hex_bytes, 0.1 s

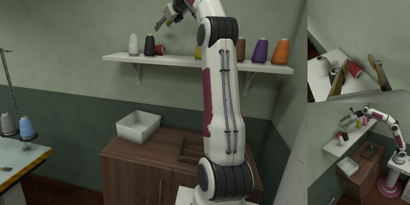R 49 -28 1096, -34 43 83, 81 -31 50, 68. Camera 1424, 1 36 93, 100 -3 0

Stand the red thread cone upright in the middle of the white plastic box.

7B27F081982B7FE738866
